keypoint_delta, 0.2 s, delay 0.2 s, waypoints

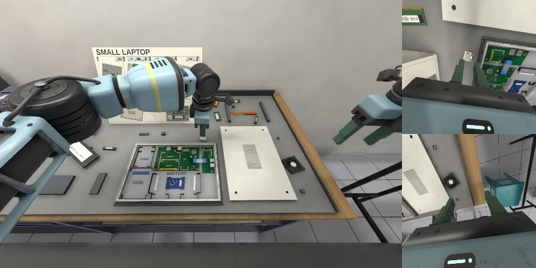R 404 291 226, 1 100 0, 100 -1 -3, 70. L 8 407 360, 0 100 0, -9 0 -100, 22. Base. Head 0 50. Camera 474, 0 77 64, 100 0 0

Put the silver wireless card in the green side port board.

R500500500 L501506501498500502500500502 B500500500
